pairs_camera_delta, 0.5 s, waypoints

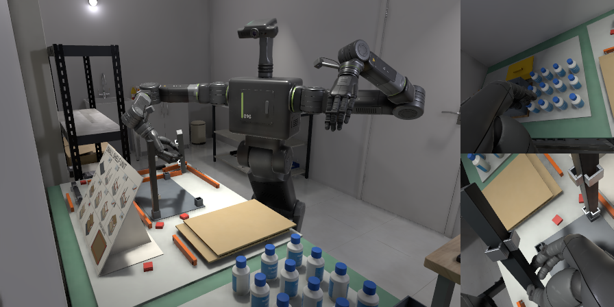R -208 -4 1249, 80 28 52, 3 86 -51, 13, tips 14 37 123, 24 66 126, 5 65 125, -10 40 58, -21 38 54. L 313 -93 931, 1 95 30, 51 -26 82, 96, tips 15 12 123, 21 -106 124, 4 -106 125, -13 -107 122, -28 -104 102. Base. Camera 598, 0 -95 -30

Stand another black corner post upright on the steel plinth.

R: position x=+57 y=+18 z=-41 rotation rx=-24.7 ry=-9.2 rz=-15.0 grip=-13 thumb thumb_x=+3 thumb_y=+14 thumb_z=-5 index index_x=-2 index_y=-11 index_z=-3 middle middle_x=+0 middle_y=-4 middle_z=-1 ring ring_x=+0 ring_y=+0 ring_z=+0 little little_x=+2 little_y=+1 little_z=+0 | L: position x=+0 y=+0 z=+0 | base forward=+0 left=+0 turn_left=+0.0
